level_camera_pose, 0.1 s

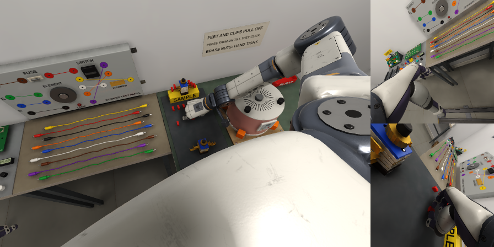R 33 725 450, -10 94 33, -96 0 -28, 2, tips 18 34 105, 18 59 109, 6 45 63, -10 43 56, -22 42 50. L -465 593 -56, 0 100 0, 56 0 -83, 96, tips 15 12 123, 21 -106 124, 4 -106 125, -13 -107 122, -28 -104 102. Base. Head -34 60. Camera 1525, 0 87 50, 100 0 0
R508681362490594533404500472002t500500500i500500500m500500500r500500500l500500500 L384648236500600500556500417096t500500500i500500500m500500500r500500500l500500500 B500500500 E500500

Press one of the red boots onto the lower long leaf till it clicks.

R508682362490594533404500472000t500507497i502490494l501500500 E499499
